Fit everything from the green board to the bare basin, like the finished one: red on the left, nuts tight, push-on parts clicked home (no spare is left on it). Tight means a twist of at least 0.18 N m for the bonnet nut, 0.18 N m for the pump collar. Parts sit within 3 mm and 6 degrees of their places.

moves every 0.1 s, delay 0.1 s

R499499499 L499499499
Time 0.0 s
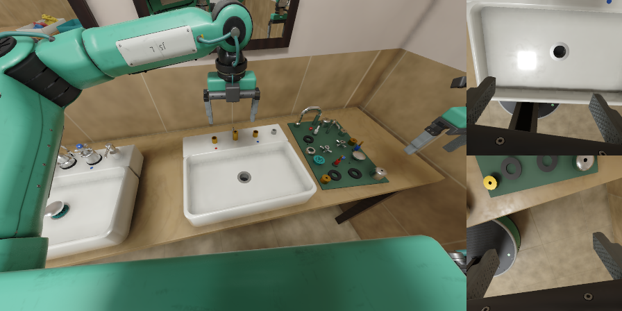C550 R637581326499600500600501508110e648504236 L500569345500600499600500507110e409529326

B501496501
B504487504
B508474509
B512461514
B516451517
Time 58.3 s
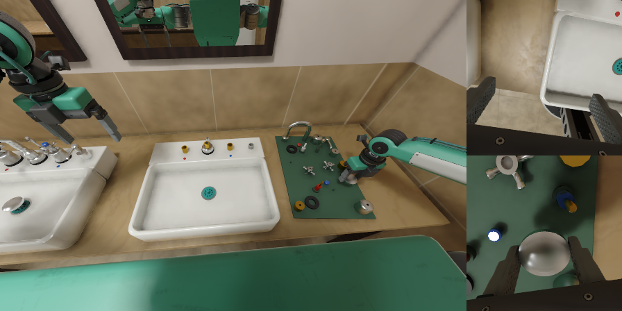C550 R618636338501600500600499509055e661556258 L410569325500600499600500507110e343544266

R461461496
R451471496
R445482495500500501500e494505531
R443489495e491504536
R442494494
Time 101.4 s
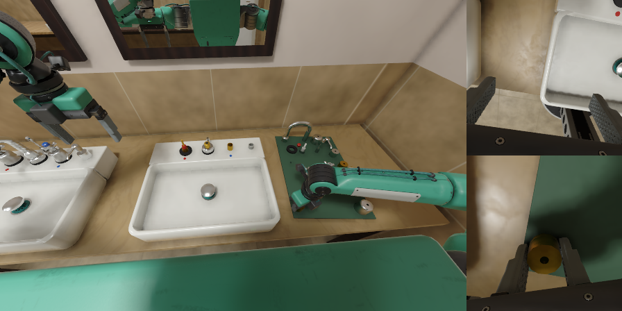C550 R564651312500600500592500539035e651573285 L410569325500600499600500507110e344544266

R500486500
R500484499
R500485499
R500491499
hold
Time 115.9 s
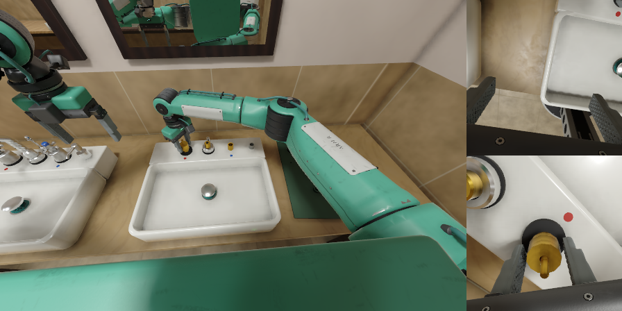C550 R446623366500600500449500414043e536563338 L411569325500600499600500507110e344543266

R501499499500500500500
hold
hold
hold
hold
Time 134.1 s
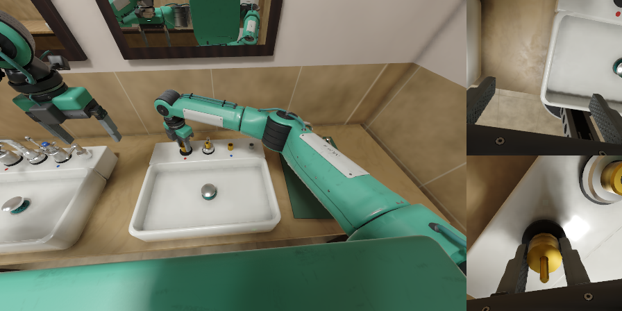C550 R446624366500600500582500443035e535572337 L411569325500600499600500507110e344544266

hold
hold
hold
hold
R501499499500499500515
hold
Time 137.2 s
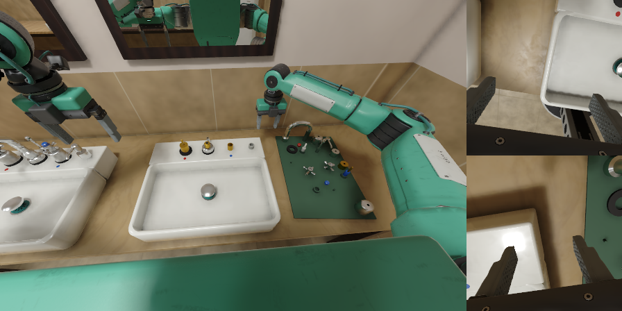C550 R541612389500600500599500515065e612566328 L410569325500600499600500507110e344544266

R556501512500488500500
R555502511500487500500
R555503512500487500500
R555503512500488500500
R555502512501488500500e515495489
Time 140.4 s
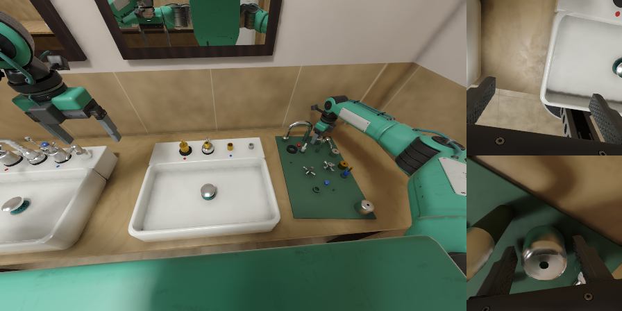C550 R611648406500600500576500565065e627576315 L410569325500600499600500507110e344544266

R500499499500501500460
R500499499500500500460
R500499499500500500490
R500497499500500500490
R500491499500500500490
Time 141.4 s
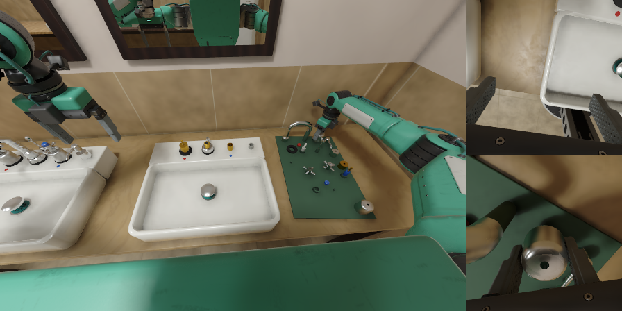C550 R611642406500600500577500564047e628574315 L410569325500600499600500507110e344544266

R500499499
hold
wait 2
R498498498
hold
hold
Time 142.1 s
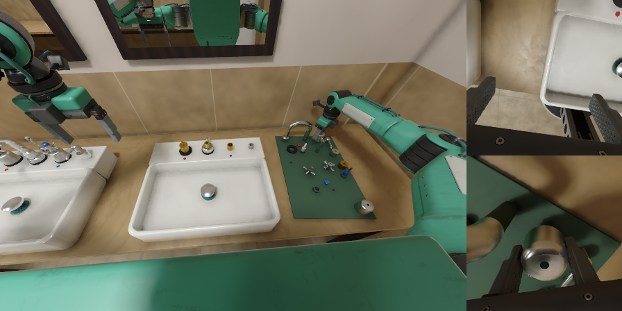C550 R611642406500600500577500564047e628574315 L410569325500600499600500507110e344544266

R500498499
R500490499
R499479499e501490501
R499462499e503483501
R499450499e503481501
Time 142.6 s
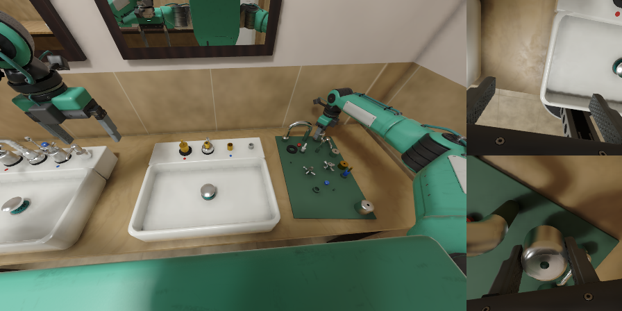C550 R611637406500600500576500564047e630570314 L410569325500600499600500507110e343544266

R495443498e502479502
R488446497e500479503
R474455494500502500500
R460468490500504500500
R449482487500504500500
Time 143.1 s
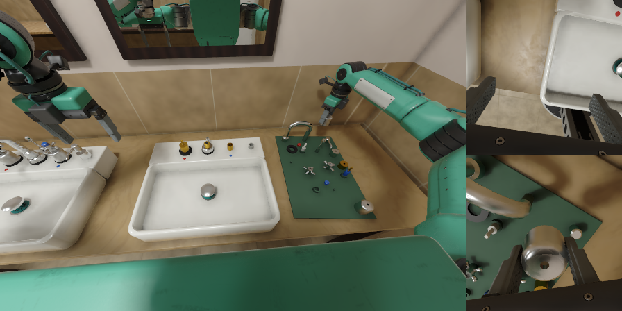C550 R603612404500600500578500563047e631561315 L410569325500600499600500507110e344544266

R446492487500504501500
R444497486500504501500
R444497487500504501500e486501512
R444496487500504500500e483500514
R443496486500504500500e480501516
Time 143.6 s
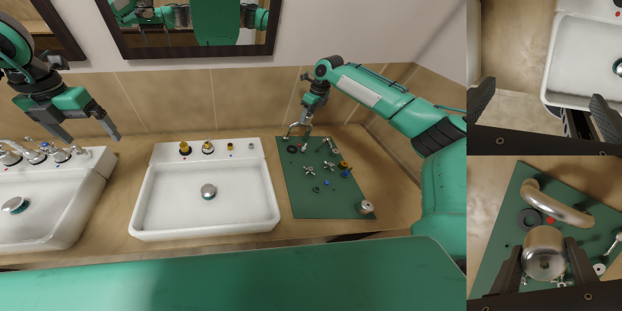C550 R575608398500600500582500557047e626562319 L410569325500600499600500507110e344543266

R444496486500504500500e478502517
R445496486499504501500e475503518
R446496487499504501500e473503518
R445497487500504500500e470501519
R445497487501504500500e470499518
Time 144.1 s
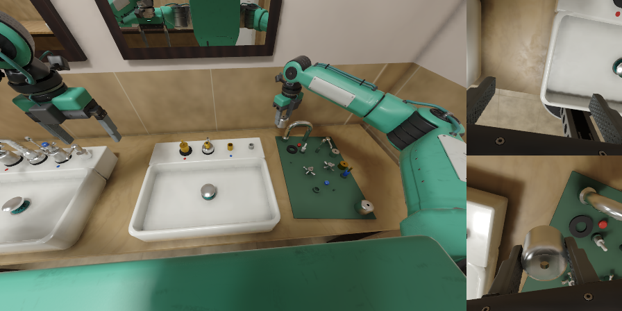C550 R546607391500600500586500550047e613563328 L410569325500600499600500507110e344544266

R445496486500504500500
R444496486500504501500
R445496486500504501500
R445496486500504500500
R446496486500504500500
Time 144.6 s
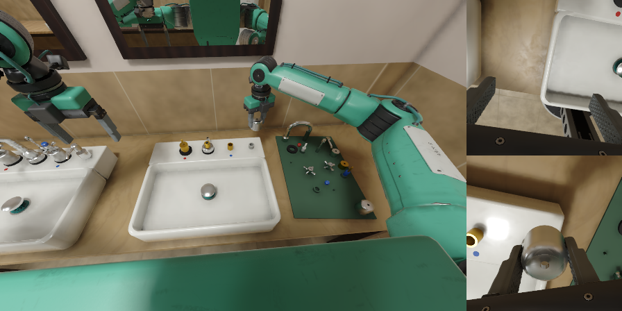C550 R517605384500600500590500544047e595563337 L410569325500600499600500507110e344543266

R446496487500504500500e458498512
R445497486500504501500e455498511
R445496486501505501500e454498509
R446496487501504500500e454498506
R447496487500504500500e452497504
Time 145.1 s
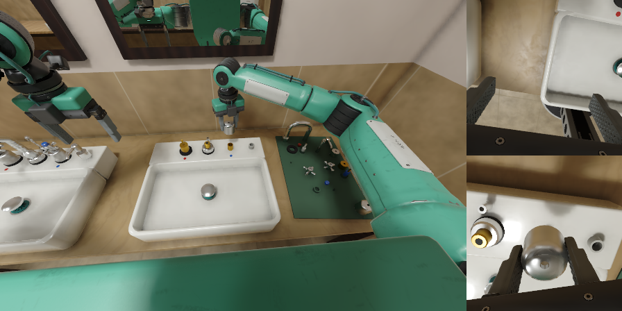C550 R489604377500600500593500537047e572562342 L410569325500600499600500507110e344543266

R445496486500504501500e450497502
R447496486500504501500
R447496486500504500500
R447497486501505500500
R449500487501505501500
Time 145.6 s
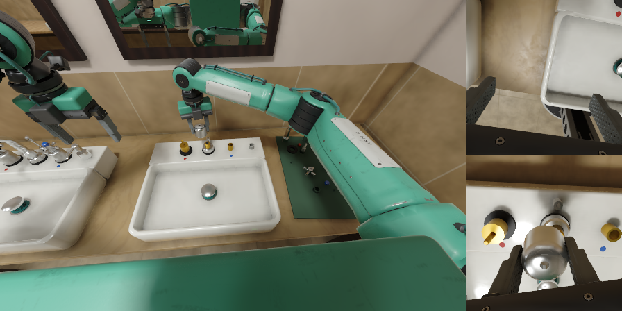C550 R460603370500600499596500530047e546560341 L411569325500600499600500507110e344544266

R462513490
R480525494e478511494
R493526498e491512496
R500518500e496509498
R502508499500500500500e497504499
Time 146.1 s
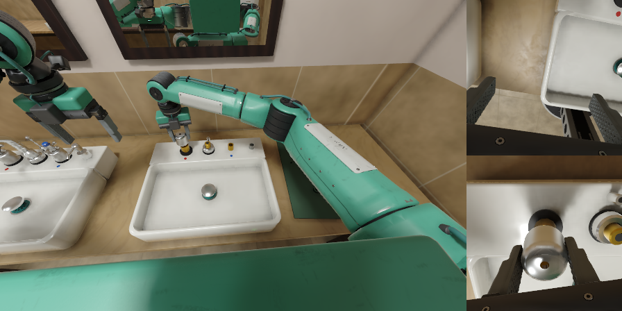C550 R446612367500600500597500526047e535565338 L411569325500600499600500507110e345544266

hold
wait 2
R501499499
hold
R502499499
R503499499
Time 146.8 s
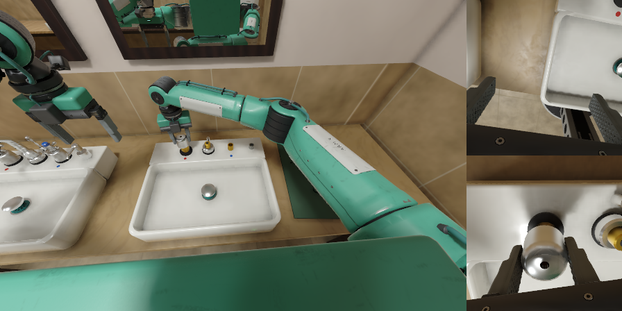C550 R446613366500600500597500526047e535565338 L411569325500600499600500507110e344544266

hold
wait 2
R501499499
R501501499
R501503500
R501504500
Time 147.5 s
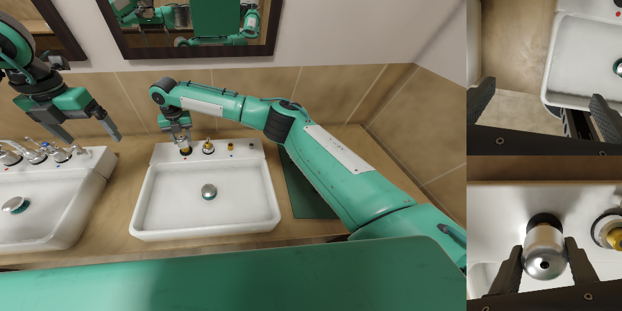C550 R446614367500600500597500526047e536565338 L411569325500600499600500507110e344544266

R501504499
R501504498
R501504499
R501504499
R501505499
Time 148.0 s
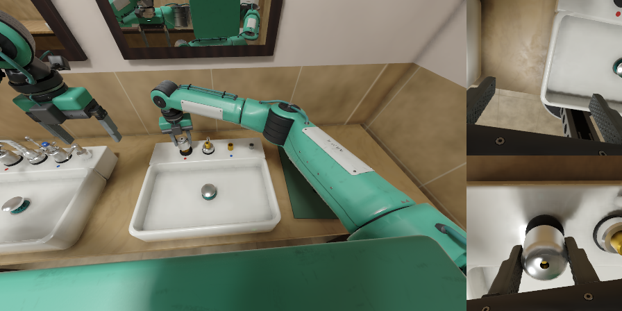C550 R446617367500600500597500526047e535567338 L411569325500600499600500507110e344544266

R501505499
R502505499
R502505499
R501505499
R501504499
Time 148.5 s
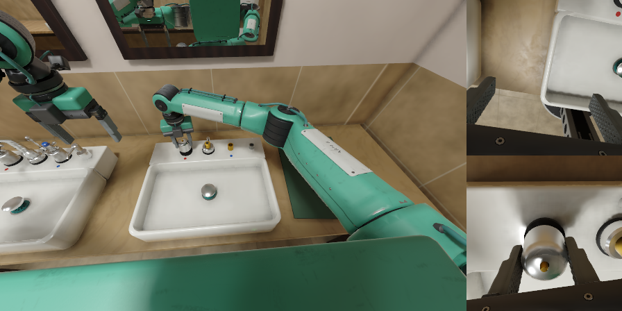C550 R446620367500600500597500526047e535569338 L411569325500600499600500507110e344544266

R501504499
R502504499
R501504499
R501505499
R501504499
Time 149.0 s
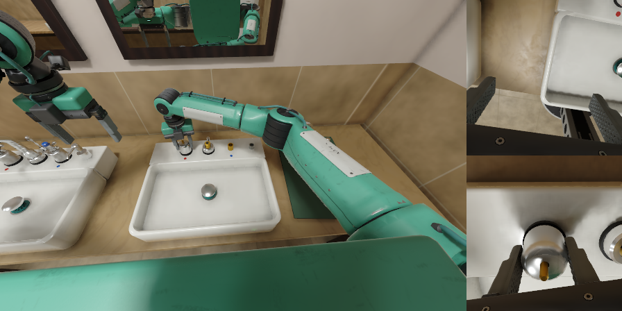C550 R446623367500600500597500526047e535570337 L411569325500600499600500507110e344544266

hold
hold
R501499499
hold
hold
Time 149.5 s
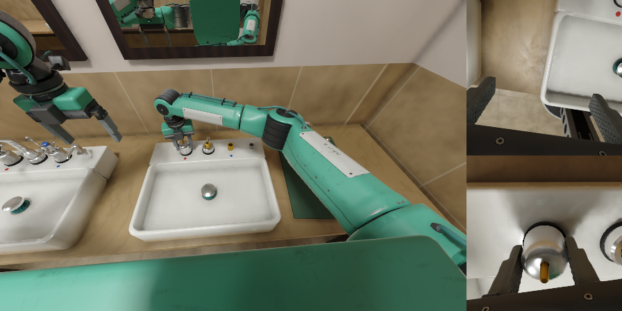C550 R446623367500600500597500526047e535570337 L411569325500600499600500507110e344544266

hold
R501499499500500500516
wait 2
R501499499
hold
R501493499
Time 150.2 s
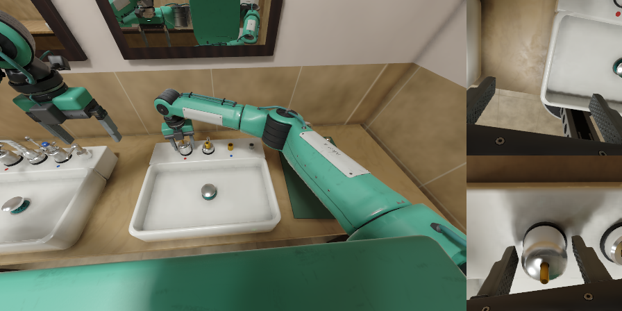C550 R446623367500600500597500526063e535571337 L411569325500600499600500507110e344544266

R502485498
R502470498
R504456499
R517457499
R535468498e533486509
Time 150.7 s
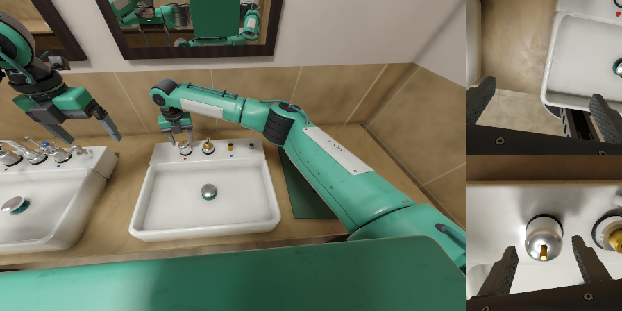C550 R447610367500600500597500526063e538564339 L411569325500600499600500507110e345544266

R549486497500500500500
R554499497500499500475
R556508496
R556510497
R556510496e553508497
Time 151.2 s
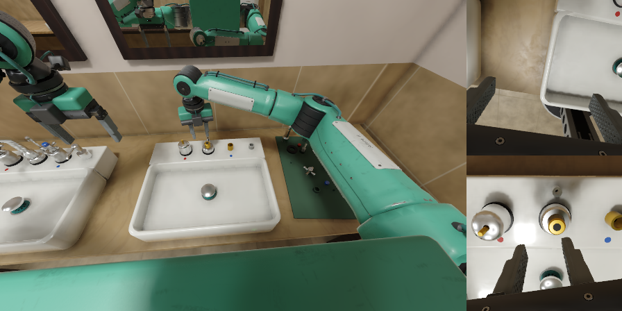C550 R472606366500600501596500527038e565566342 L411569325500600499600500507110e344544266

R557510496e554506494
R556509497500499500500
R556509497
R556509497
R555509497
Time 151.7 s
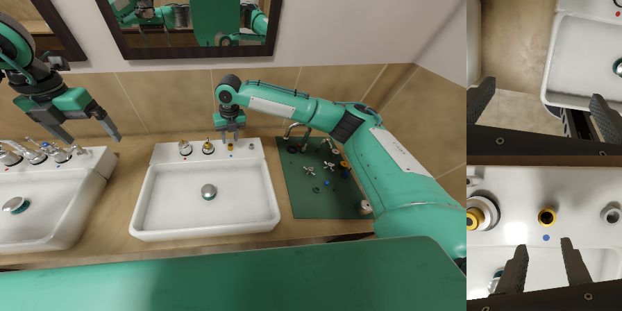C550 R501612365499600501596500528038e593570336 L410569325500600499600500507110e344544266

R555510497499499499500
R555509496e545500479
R556509496
R556509497
R555509497500499500500
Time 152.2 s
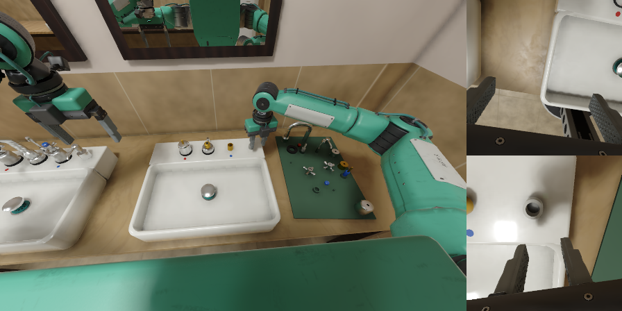C550 R530617364500600500596500529038e617571324 L410569325500600499600500507110e344544266

R556508497
R555509496
R556509497e535494468
R555509497
R556508497500499500500
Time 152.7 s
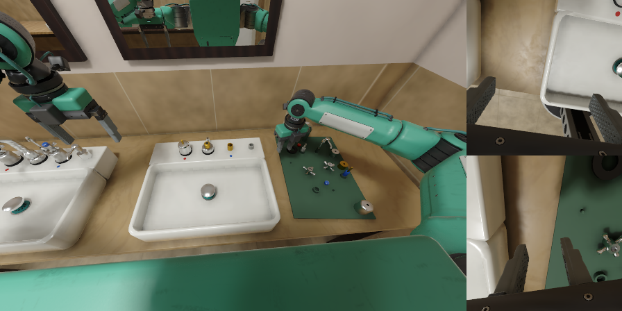C550 R558622363500600500596500530038e637569307 L410569325500600499600500507110e344544266

R555509496
R556509497
R555509497
R556509497500499499500
R555509496
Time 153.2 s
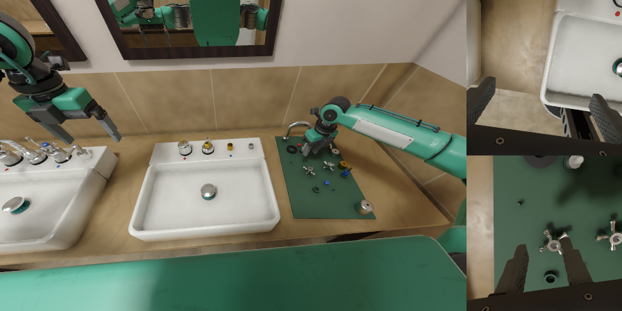C550 R587627362499600500595501531038e650567290 L410569325500600499600500507110e344544266

R554509496
R549513497
R540518498
R524520498
R509516499e500500500
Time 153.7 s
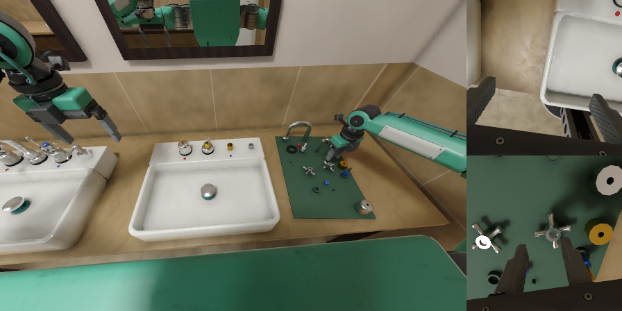C550 R611635362500600500595500531038e654565279 L410569325500600499600500507110e343544266

R501509499
R499502499
hold
hold
hold
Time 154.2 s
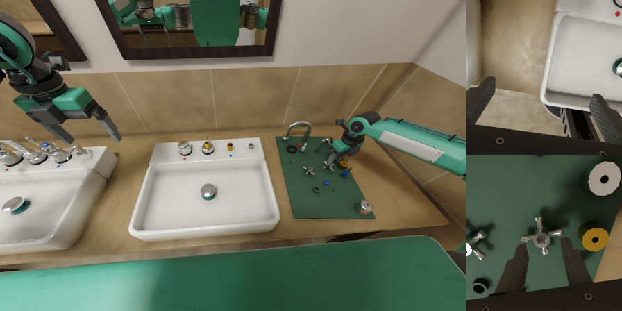C550 R612639362500600500595500531038e654565279 L410569325500600499600500507110e343544266

hold
R499499499
R498499499
hold
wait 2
R499507500500499500500
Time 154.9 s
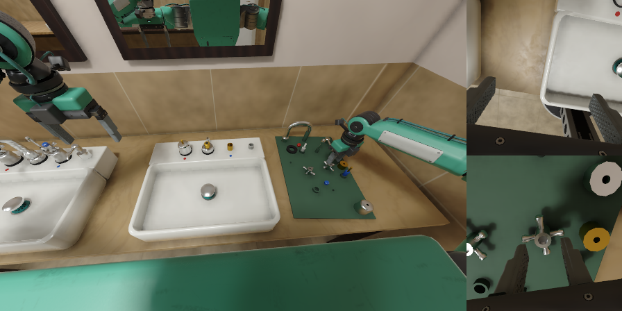C550 R612639362500600500595500531038e654565280 L410569325500600499600500507110e343544266

R499515500
R499518500500499500500
R499515499
R500508499
R500502499
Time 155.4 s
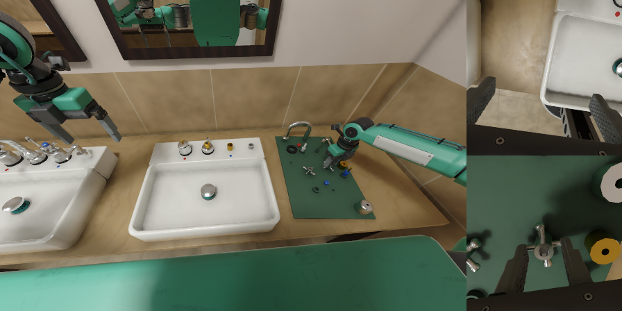C550 R612646362500600500595500533038e653568281 L410569325500600499600500507110e343544266

hold
R499499499500500500462
hold
hold
hold
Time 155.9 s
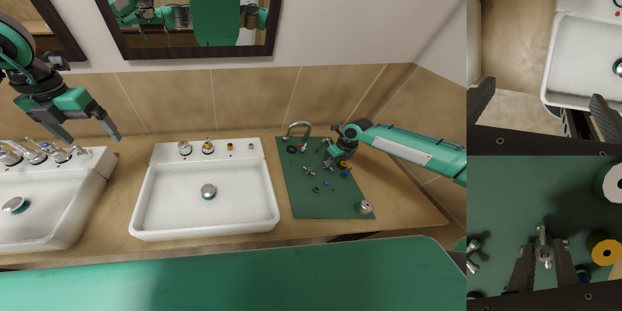C550 R612646362500600500595500533021e653568281 L410569325500600499600500507110e344544266

R500498499
R500492499
R500485499
R500483499
R500485499
R499491499
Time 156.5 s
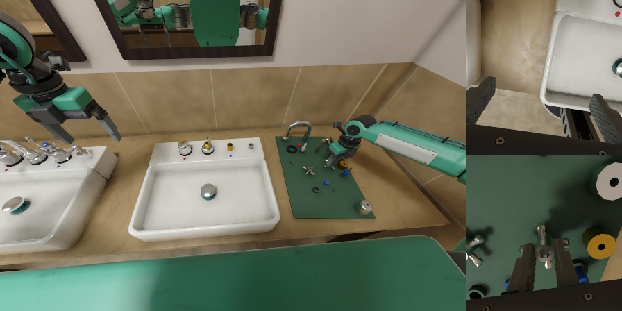C550 R612641362500600500595500533021e654566280 L410569325500600499600500507110e343544266

hold
hold
hold
R500490499
R498480499
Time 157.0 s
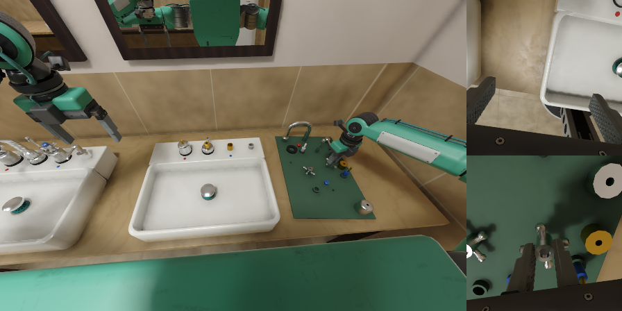C550 R612639362500600500595500533021e654566280 L410569325500600499600500507110e343544266

R486471500
R472468501
R458474501500501500500
R448482502500503500500e487501528
R445489501500503500500
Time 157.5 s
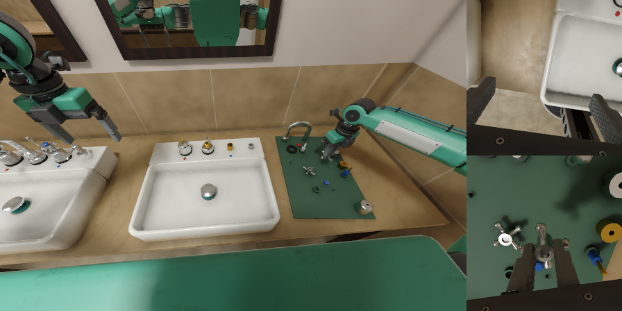C550 R596626362500600500595500531021e651565287 L410569325500600499600500507110e344544266

R444489502500503500500
R446490501
R445489501500502500500
R444489501500502500500
R444489501500502501500
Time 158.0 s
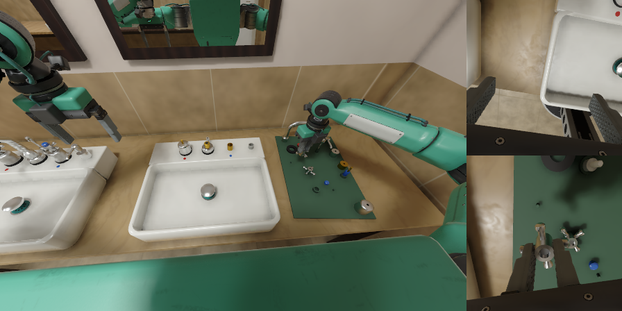C550 R567621363501600500596499527021e640568304 L410569325500600499600500507110e344544266

R445489502500502501500e467502536
R445489501500503500500e464501536
R445490501e463501534
R445490501501502501500
R446489502501502501500
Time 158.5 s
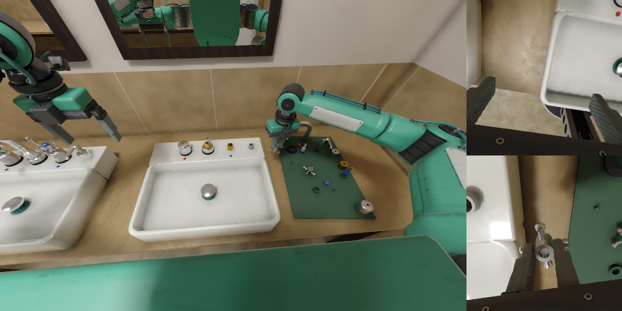C550 R538616364500600500597500523021e622569322 L410569325500600499600500507110e344544266

R445489501500502500500
R445490501500502500500
R445490501500502501500e451497525
R445489501501503501500e451495522
R446489501e449493520
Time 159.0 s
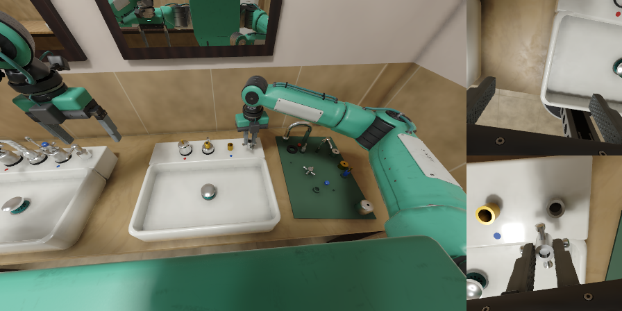C550 R509611365500600500598500518021e597568335 L410569325500600499600500507110e344544266

R447489501500502500500
R446489502500502500500
R445489501500502501500
R446489501501502501500
R447488501501503501500
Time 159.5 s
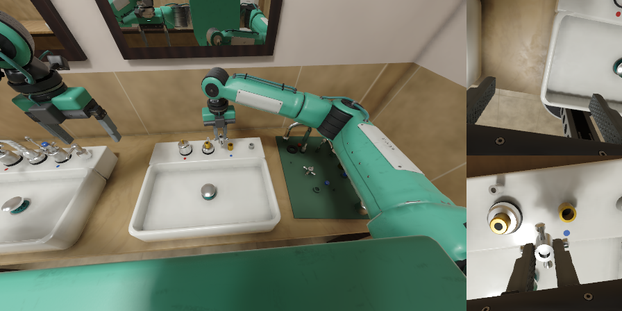C550 R481605365500600499599500515021e570565342 L410569325500600499600500507110e344544266

R446489501e444488502
R447490501500502500500
R448490501501502500500
R452492501501502501500
R458495501501502501500
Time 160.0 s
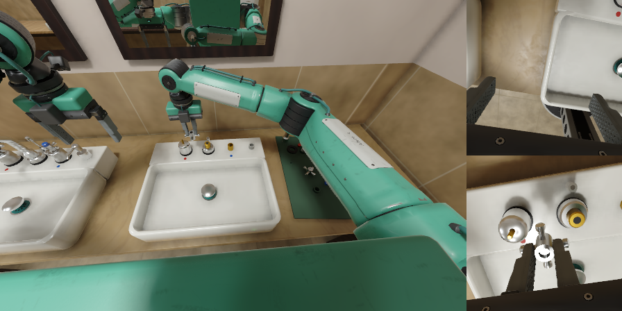C550 R453601366501600500599499511021e542560340 L411569325500600499600500507110e344544266

R475502501
R490508500
R500507500
hold
hold
